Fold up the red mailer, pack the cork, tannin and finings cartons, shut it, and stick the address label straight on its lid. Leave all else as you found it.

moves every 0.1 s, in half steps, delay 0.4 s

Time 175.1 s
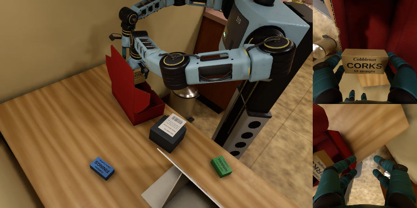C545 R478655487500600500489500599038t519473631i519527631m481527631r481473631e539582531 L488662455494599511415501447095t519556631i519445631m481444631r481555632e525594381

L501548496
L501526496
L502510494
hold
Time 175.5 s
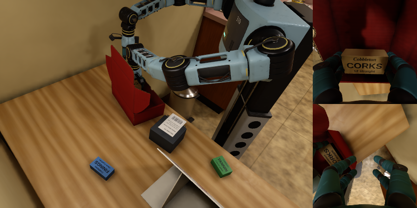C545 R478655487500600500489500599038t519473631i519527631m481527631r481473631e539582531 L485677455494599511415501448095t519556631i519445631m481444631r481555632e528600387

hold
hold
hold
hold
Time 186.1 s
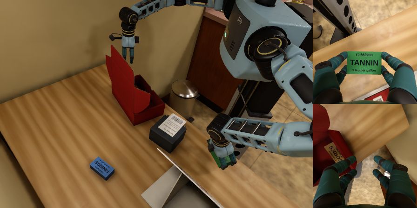C545 R478654487500600500489500599038t519473631i519527631m481527631r481473631e539582531 L579671358536593511529500404070t519542631i519456631m481455631r481542631e593568305

L418464591500544500500
L420474595500544500500
L424480600502544501500
L428488604502542501500
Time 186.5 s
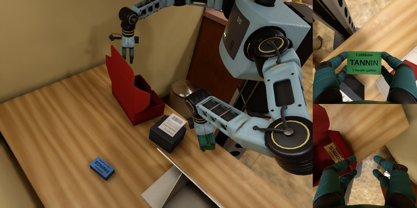C545 R478654487500600500489500599038t519473631i519527631m481527631r481473631e539582531 L563663371538593500501500400070t519542631i519456631m481455631r481542631e576580307

L432494609502542501500
L433498610502542501500
L435500612502542501500
L433500610502540501500
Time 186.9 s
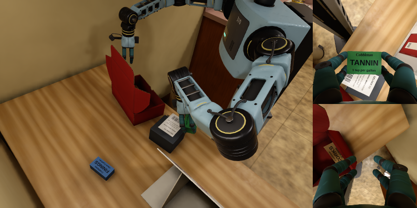C545 R478655487500600500489500599038t519473631i519527631m481527631r481473631e539582531 L549658388537592490475500403070t519542631i519456631m481455631r481542631e552590319

L433500610502540504500
L433500610502542504500
L431500606503542502500
L424502590502540501500
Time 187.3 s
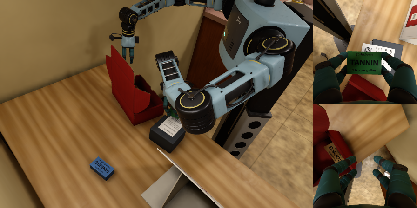C545 R478655487500600500489500599038t519473631i519527631m481527631r481473631e539582531 L536658407534592481451500413070t519542631i519456631m481455631r481542631e534595340

L414504567503538502500
L403508533502536504500
L398516504502534504500
L415538482502524504500
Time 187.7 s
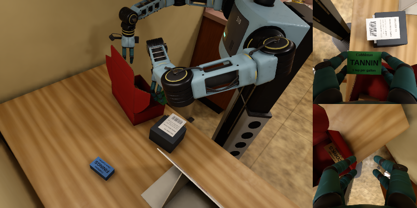C545 R478655487500600500489500599038t519473631i519527631m481527631r481473631e539582531 L524658426528592473431501428070t519542631i519456631m481455631r481542631e526596364

L441562474502514504500
L470582474
L487588477
L498590483
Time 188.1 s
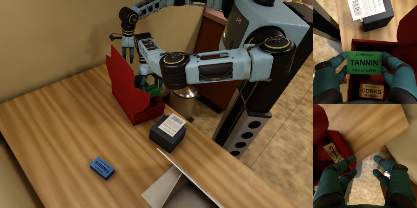C545 R478655487500600500489500599038t519473631i519527631m481527631r481473631e539582531 L507660432522592468417501444070t519542631i519456631m481455631r481542631e524593379

L501584486
L503568490
L503548490
L504526495
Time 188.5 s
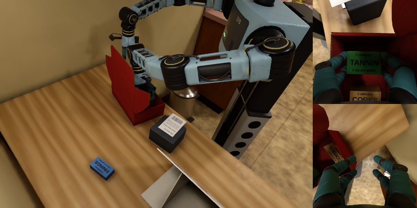C545 R478655487500600500489500599038t519473631i519527631m481527631r481473631e539582531 L501673429521592468415500447070t519542631i519456631m481455631r481542631e526597383

hold
hold
hold
L501500496
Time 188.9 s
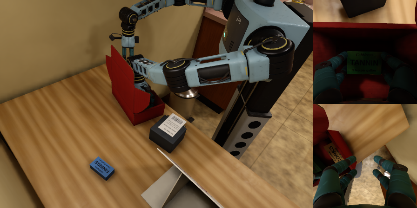C545 R478655487500600500489500599038t519473631i519527631m481527631r481473631e539582531 L502685427520592468415500447070t519542631i519456631m481455631r481542631e529602386

hold
Lt500495500i500508500m500507500r500493500
Lt500501500i500501500m500501500r500501500
Lt500502500i500498500m500498500r500502500
Lt500504500i500496500m500496500r500504500
Lt500511500i500490500m500490500r500511500
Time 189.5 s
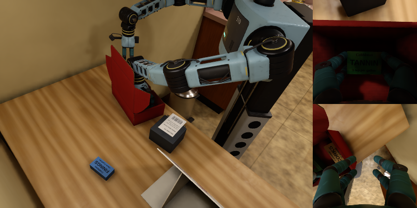C545 R478655487500600500489500599038t519473631i519527631m481527631r481473631e539582531 L502685427520593468415500447070t519542631i519456631m481455631r481542631e529603386

Lt500513500i500487500m500488500r500513500
Lt500509500i500492500m500493500r500510500
Li500497500
hold
hold
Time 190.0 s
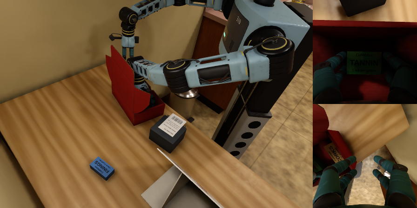C545 R478655487500600500489500599038t519473631i519527631m481527631r481473631e539582531 L501686427520593468415500447085t519550631i519449631m481449631r481549631e529603386

L502480501
L499444504
L501410508
L509390512
L526392515501502498500
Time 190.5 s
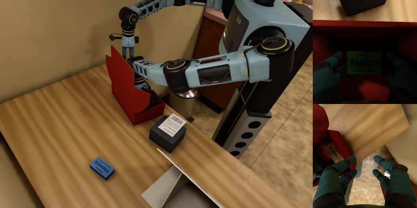C545 R478655487500600500489500599038t519473631i519527631m481527631r481473631e539582531 L501685427520593468415500447097t519556631i519443631m481444631r481556631e529603386

L549402516501504498500
L577426512502510497500
L605454506504516498500
L622476500505520497500
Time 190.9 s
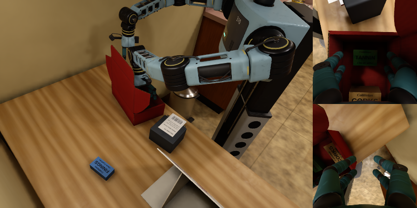C545 R478655487500600500489500599038t519473631i519527631m481527631r481473631e539582531 L502671429519593468415499448097t519556631i519444631m481444631r481556631e526597382

L627488493507524498500
L619492484508524496500
L604494475508524496500
L581496459508522496500
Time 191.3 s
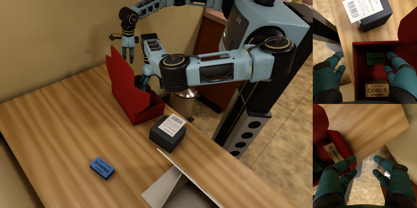C545 R478655487500600500489500599038t519473631i519527631m481527631r481473631e539582531 L515659432516594469411500454097t519556631i519444631m481444631r481556631e524593376

L556496442507522498500
L529498424507524498500
L506500408507524498500
L485502394507524498500
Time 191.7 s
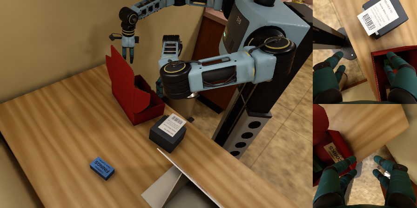C545 R478655487500600500489500599038t519473631i519527631m481527631r481473631e539582531 L535657429513595472406503467097t519556631i519444631m481444631r481556631e525594370

L470502382507522498500
L461504378507522498500
L457504377506522499500
L452504380506522499500
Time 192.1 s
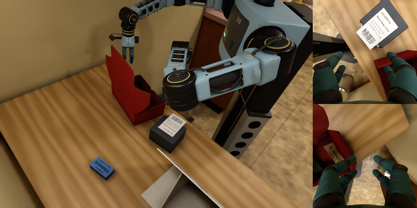C545 R478655487500600500489500599038t519473631i519527631m481527631r481473631e539582531 L539657416509596475402505481097t519556631i519444631m481444631r481556631e526593357

L444504387507522501500
L435504395507524501500e564466428
L426506403507526501500e555468444
L417506412507528501500
